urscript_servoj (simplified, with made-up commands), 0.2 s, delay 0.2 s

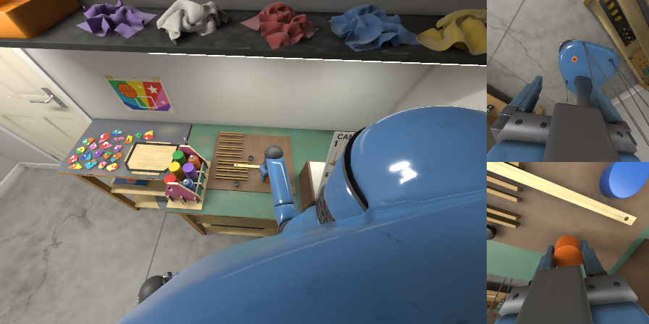R joints 21 -2 100 0 -98 -19, 402 -342 913, 0 -1 -100, -4 -100 1, 49. L joints 3 -42 122 0 -80 0, 171 220 885, 0 0 -100, 5 -100 0, 94. Torso joints 829. Base. Head -28 58. Camera 90 -33 1741, 47 -25 -85, -47 -88 0
right: servoj([0.3713, -0.0324, 1.7412, -0.0055, -1.7038, -0.3327])
right: rq_move(123)
left: servoj([0.0463, -0.7318, 2.1312, -0.0010, -1.4010, 0.0030])
left: rq_move(0)
set_torso([0.829])
set_base([0.000, 0.000, 0.0000])
set_head([-0.4872, 1.0115])

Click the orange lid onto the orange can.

right: servoj([0.1401, 0.0725, 1.7538, -0.0008, -1.8219, -0.1015])
right: rq_move(133)
left: servoj([0.0473, -0.7318, 2.1312, -0.0006, -1.4009, 0.0019])
set_base([0.000, 0.000, -0.0002])
set_head([-0.4886, 1.0113])
